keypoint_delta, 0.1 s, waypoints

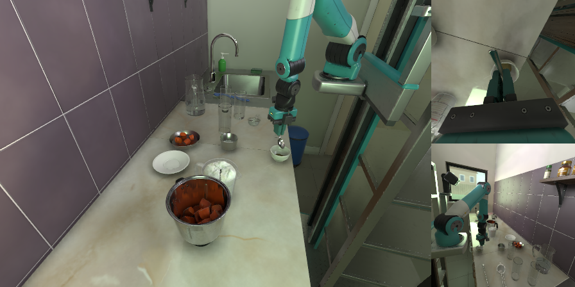R 258 453 749, 0 100 2, 96 0 27, 5. Camera 568, 0 57 82, 100 1 0

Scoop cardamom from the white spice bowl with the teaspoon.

R505506485502498532492498529
